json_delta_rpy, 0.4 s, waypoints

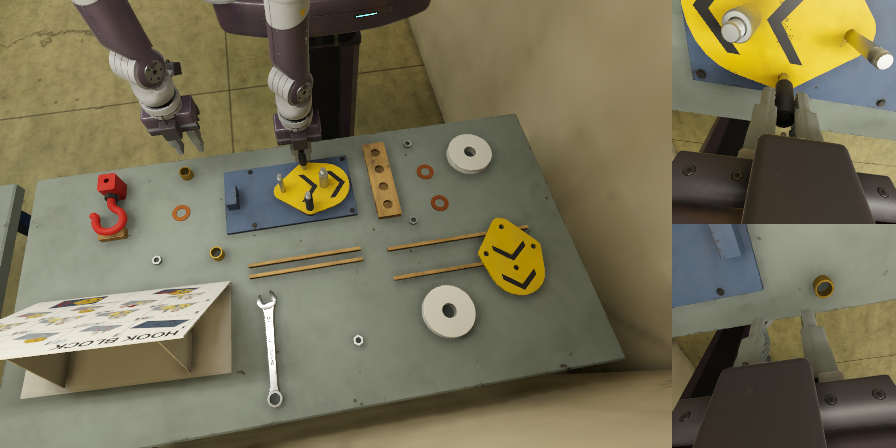R 266 -332 147, 0 1 -100, 0 -100 -1, 32. L 282 -94 84, 0 0 -100, 0 -100 0, 18. Base. Camera 788 -87 816, -39 6 -92, 15 99 0

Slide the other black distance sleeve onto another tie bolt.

{"right": {"position": {"x": -0.2, "y": 0.0, "z": 0.1}, "rotation": {"roll": -0.1, "pitch": 0.0, "yaw": 0.0}}, "left": {"position": {"x": -0.5, "y": -0.1, "z": -24.1}, "rotation": {"roll": -0.2, "pitch": -0.2, "yaw": 0.0}, "grip": 0.00}}
